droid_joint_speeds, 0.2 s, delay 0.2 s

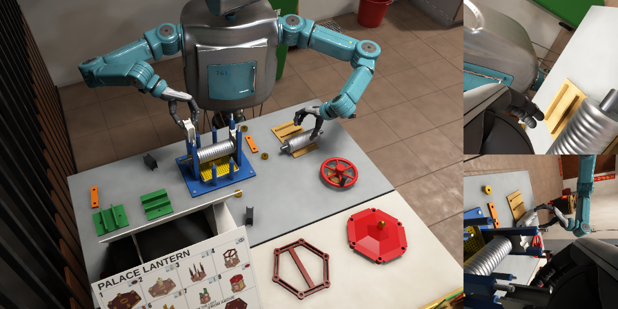R joints 83 67 -51 121 109 -63 -67, 475 -193 262, 59 18 -79, -27 96 1, 20, tips 15 28 124, 21 62 125, 4 63 125. L joints 89 63 -84 102 125 -90 -127, 402 254 95, 13 -32 -94, 93 37 0, 73, tips 15 -3 124, 21 -91 125, 4 -91 126. Torso joints 239. Base. Camera 1457 -159 1246, -64 8 -76, 12 99 0

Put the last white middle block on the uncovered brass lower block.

[-0.14, 0.04, -0.04, 0.04, -0.07, 0.12, -0.07, 0.95, 0.000, 0.000, 0.000, 0.000, 0.000, 0.000, 0.000, 0.000, 0.000, 0.00, 0.00, 0.00, 0.00, 0.00, 0.00, 0.00, 0.24, 0.000, 0.000, 0.000, 0.000, 0.000, 0.000, 0.000, 0.000, 0.000, 0.000, 0.000, 0.000, 0.00]
